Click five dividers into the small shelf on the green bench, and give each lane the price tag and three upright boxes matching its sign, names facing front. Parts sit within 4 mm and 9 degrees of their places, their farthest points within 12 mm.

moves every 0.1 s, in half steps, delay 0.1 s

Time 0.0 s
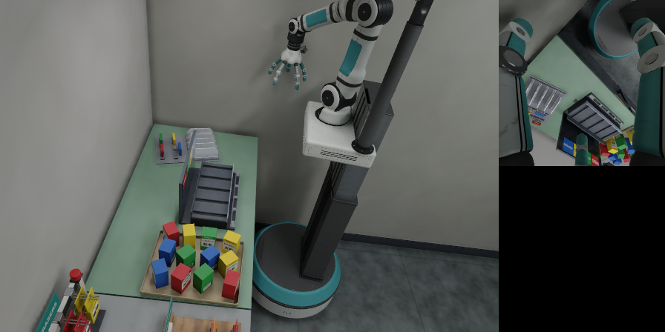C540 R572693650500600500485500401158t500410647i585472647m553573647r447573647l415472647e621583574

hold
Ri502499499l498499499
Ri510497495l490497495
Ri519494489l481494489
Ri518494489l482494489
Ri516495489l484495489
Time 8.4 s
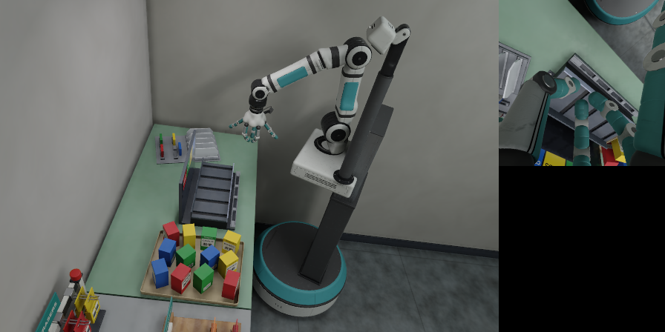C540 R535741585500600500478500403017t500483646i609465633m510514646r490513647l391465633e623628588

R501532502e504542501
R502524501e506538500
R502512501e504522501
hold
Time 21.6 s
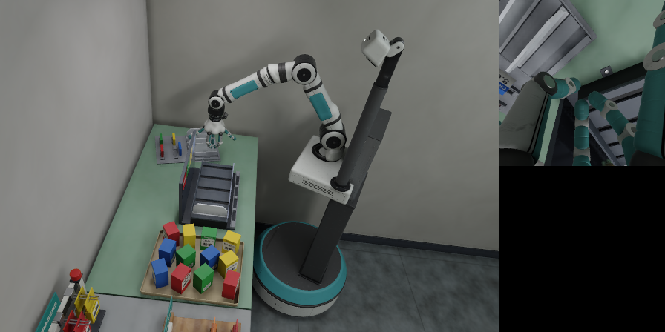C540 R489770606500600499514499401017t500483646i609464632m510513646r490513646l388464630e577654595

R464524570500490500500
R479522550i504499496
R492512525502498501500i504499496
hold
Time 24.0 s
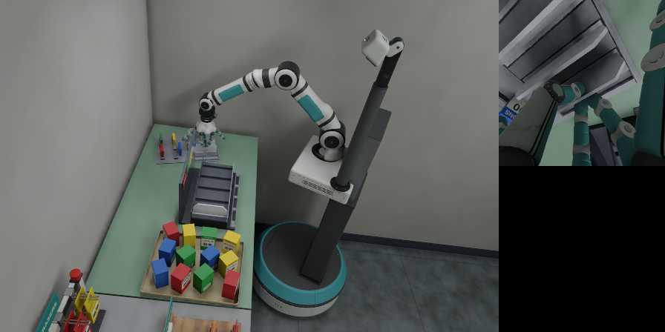C540 R480784622500600500523500403003t500492647i605466636m506507647r493508648l394466635e565666603

R514446484501502502500
R526440468i496501502m495493495l506502504
R542438449500504500500i498501501l507502504
R555444435499506498500
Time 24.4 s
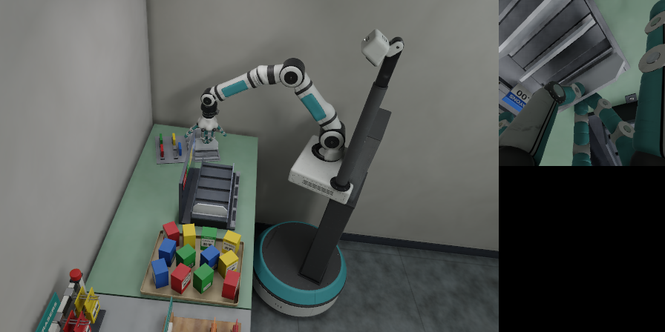C540 R483775618499600500522500403003t500492647i600467640m506508648r493508648l401468640e570660600

R561448427500508500500i496502502
R564452424500508500500i495502503l504501502
R563458420498508499500
R560464417498508499500i495501503m494493495r505495496l503501501
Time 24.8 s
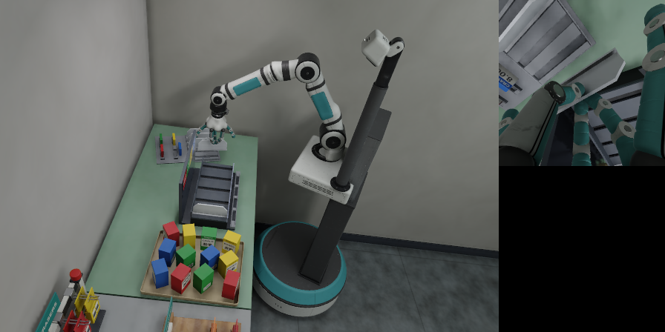C540 R495764603499600501517501401003t500492647i596469642m506508647r493508648l407470643e583650593

R552470413499508498500
R547474408500508500500l502501501
R537480402500508500500
R528484399498508499500
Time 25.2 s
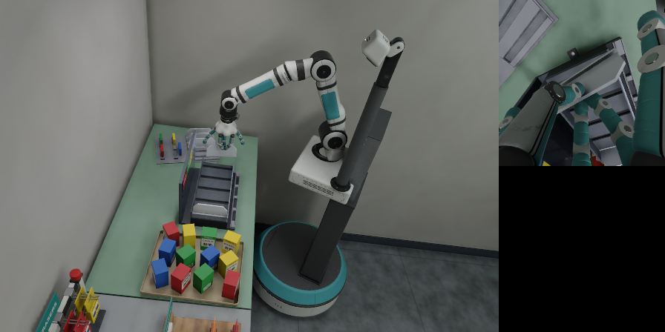C540 R506757585499600501511501401003t500492647i591470645m506508647r493508648l410471645e595644587

R517492396498508499500
R506496395498508501500
R497500393500508500500
R489504395500508500500
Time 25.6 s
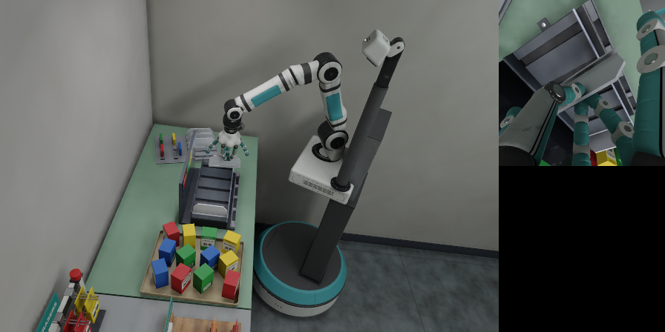C540 R509756562499600500505500400003t500492647i591470645m506508647r493508648l411471645e597644581

R484508397498508501500
R478512398498508501500
R475514403498506501500
R475516409498506501500
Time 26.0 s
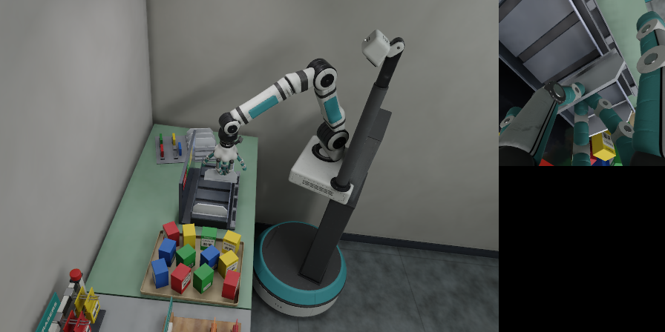C540 R506758540500600501499501400003t500492647i591470645m506508647r493508648l411471645e590648573

R481516431t499508495i500500499m494492494r505496497
R487516454498502501500
R494508479
Ri499501501
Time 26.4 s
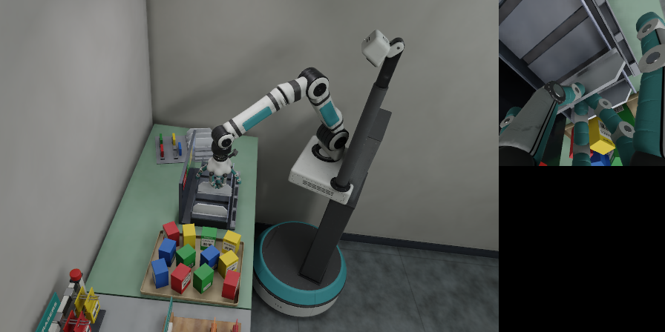C540 R501762524500600501496501400003t500492647i590470645m506508647r493508648l411471645e583654565

R502496501
hold
R502500501
R501510502497502503500
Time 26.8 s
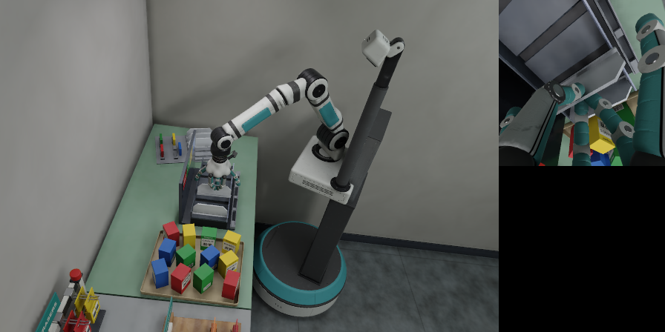C540 R500762523500600500496500400003t500492646i590471645m506508647r493508648l411471645e583654565

R499520502495504504500
R495520504
R493514504498502501500
R494516502
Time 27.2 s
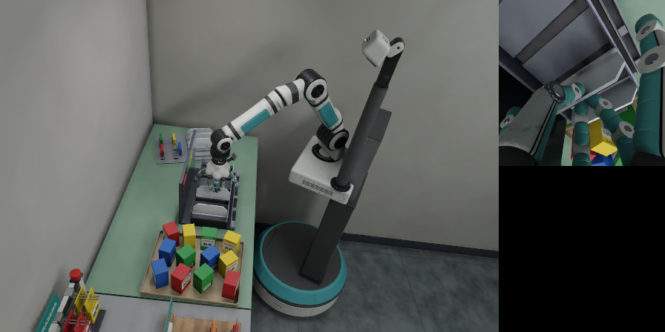C540 R499766524498600498494498400003t500492646i589471645m506508647r493508648l411471645e582655565

R501520502
R504522501
R506520500
R506518500t499508495m493491494
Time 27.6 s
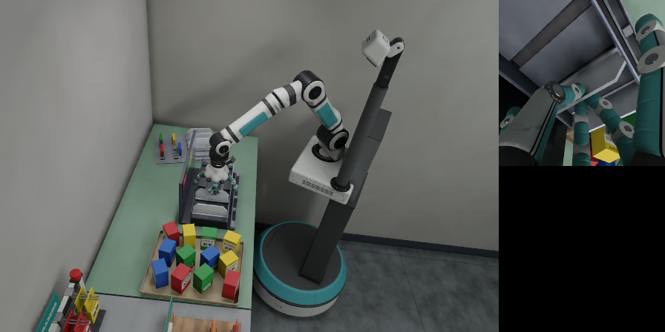C540 R499771524498600497494497400003t500492646i589471645m506508647r493508648l411471645e580656564

R504514501
R502506501
R502500501
hold
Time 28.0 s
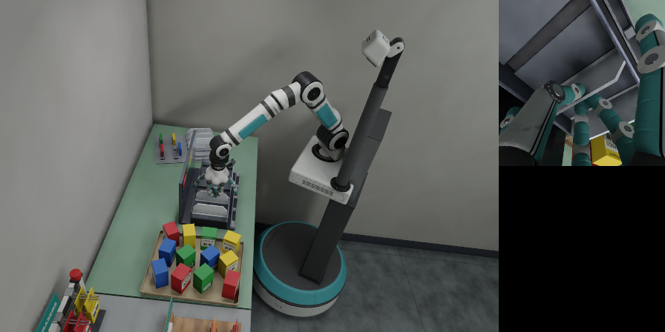C540 R499773524498600497494497400003t500492646i589471645m506507647r493508648l411471645e579657564

hold
Rt499511494i502499499m491489492r506494496l498499499
R502502501t499518488i504498498m487484487r510488491l496498498
R502510501t499525481i503499498m483478480r514482485
R502518501t499525481i501500499l499500499
R502518501t499524481i499500500l502501501
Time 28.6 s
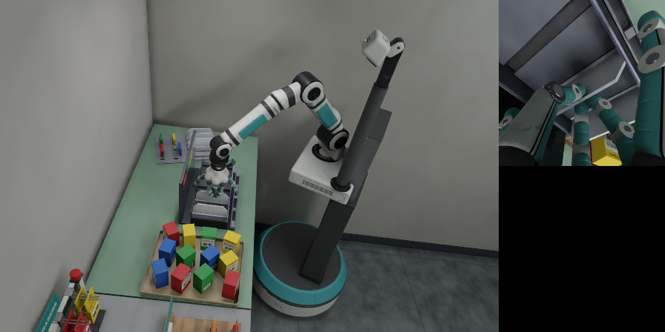C540 R499774524498600497494497400001t500493646i592470644m505507647r494508647l408470644e578657564

R502514501t499524482i498501501
R502504501t500523483m486480484r515480483
R502494501
R502494501
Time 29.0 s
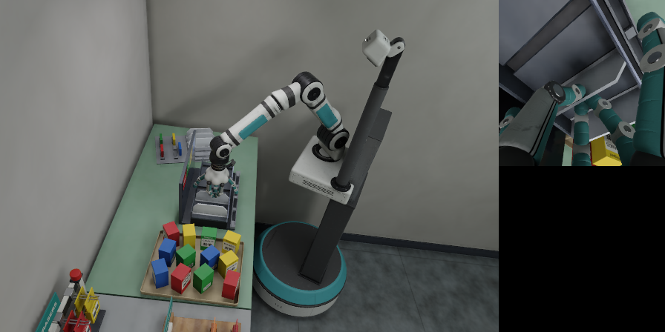C540 R499774524498600497494497400001t500493646i591471645m505507647r494507647l410471645e578657564

R502494501
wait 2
R502496501t500513492m492490492r508490492
R502498501t500501500m500499500r500499500
Rt500499500m500501500r500501500
R502496501
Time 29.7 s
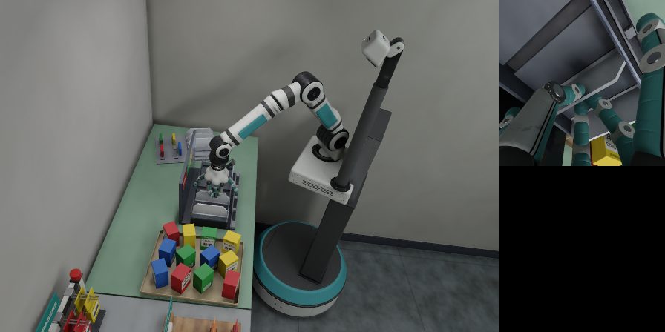C540 R499774524498600497494497400003t500492647i590471645m506508648r493508648l410471645e578657564

R504478501t500500499m500500499r500500499
R508458506t500499499m501500499r500500499
R523448529t500496499i501499499m503503499r498503499l498500499
R540450553t500493500i512496493m503505499r497505499l488496493
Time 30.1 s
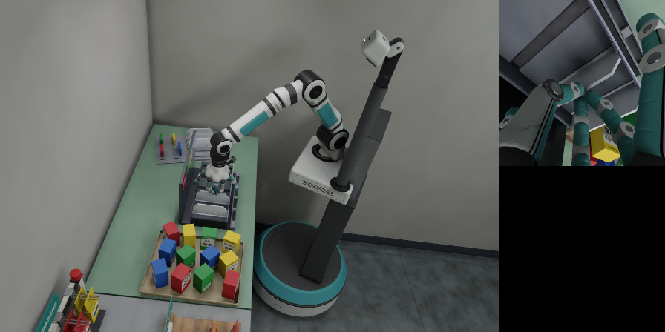C540 R500768525498600497494497400006t500491646i590471645m507509647r492509648l410471645e580655565

R553462577i515495491r498504500l485495491
R557476592i515495490r499503500l483494488
R553490601i512496491r500501500l488496491
R544498606i509497493l492497493
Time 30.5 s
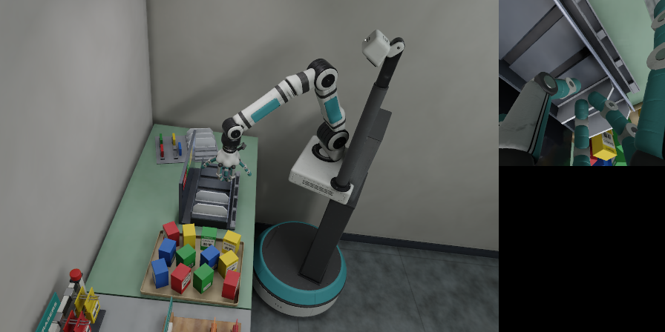C540 R510762541498600497494497400016t500484646i605466636m510513646r490513647l394466635e592647574

R523504612l495499496
R503508613
R479512610i501500499
R458512603
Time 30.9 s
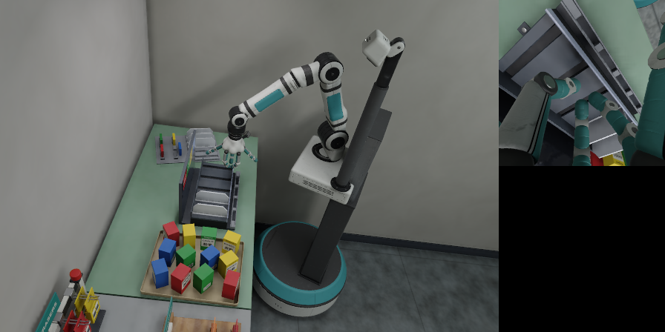C540 R514763565498600497494496400017t500484646i612464630m510513646r490513647l387464629e598643582

R442514599
R435514595502498501500i502499498
R435514593502494501500
R437512594502488499500
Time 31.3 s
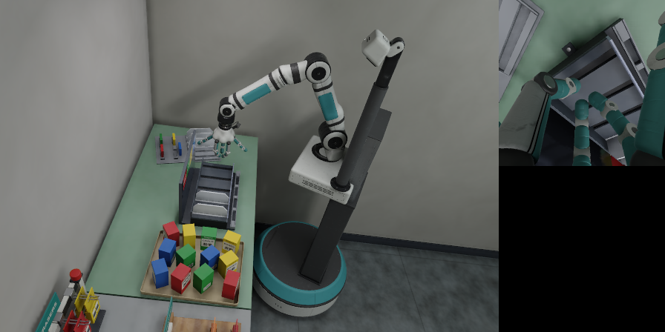C540 R501766585498600497495497400017t500484646i612464630m510513646r490513647l387464629e589647587

R439512596502484499500i501500499
R442512597502482501500
R447514600504480501500
R454516602504480501500
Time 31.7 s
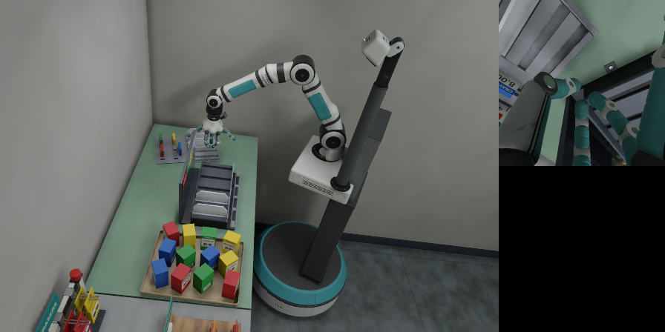C540 R488769606499600498507498400017t500484646i613464629m510513646r490513647l387464629e577654594

R460518602502482501500
R469518598502484499500
R481520580502488499500
R490518555502492501500
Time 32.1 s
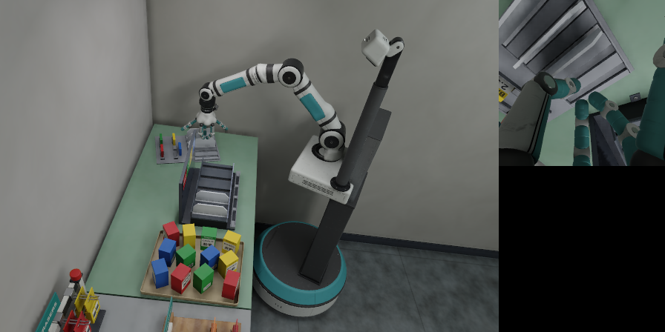C540 R479774627501600499520499402017t500484646i613464629m510513646r490513647l387464629e568663603

R497510528501496502500
R500502508
R502498501
hold
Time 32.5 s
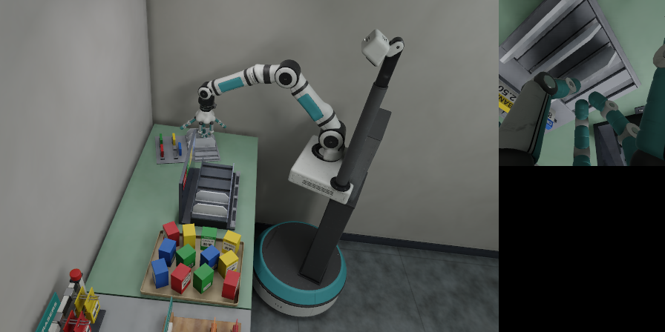C540 R478776632500600499523499403017t500484646i613464629m510513646r490513647l387464629e565667607

R502500501
R502514501
R502528501502498499500
R502536501
R502532499t500501500m499499500r501498500
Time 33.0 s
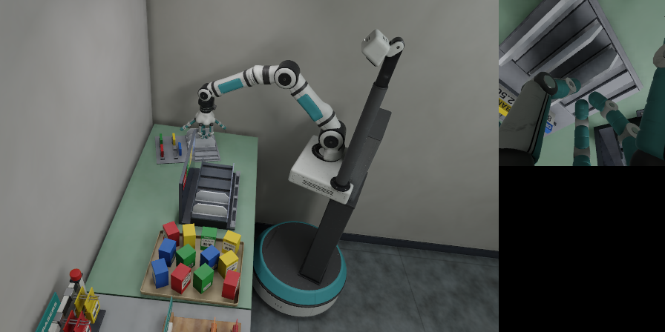C540 R478779633500600500523500403017t500484646i613464629m510513646r490513647l387464629e564668607

R502520501t500504500m497497500r503496500
R504508501r503496500
Rt500504500m497496500r504495499
R502498499t500504500m498496500r504495499
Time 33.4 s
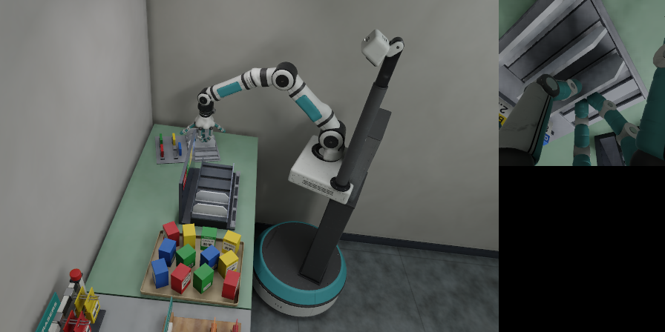C540 R478784633500600500523500403011t500487646i613464629m508512647r492511647l387464629e563670608

Rt500504500m497496500
Rt500504501m496496500r504495502
Rt500499500m495495501r501499500
Rt500502499m495494501r503498498
